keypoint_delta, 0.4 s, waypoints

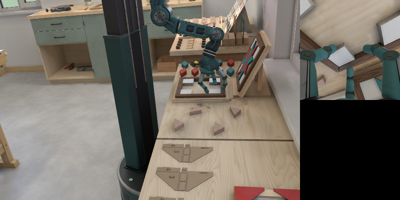R 247 592 1310, 22 98 -3, 92 -20 33, 70, tips 0 -44 153, 37 21 152, -37 22 152. Base. Camera 635, -5 43 90, 99 11 0

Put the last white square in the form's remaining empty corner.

R501485500504500501495501498t500500500i500500500m499500500
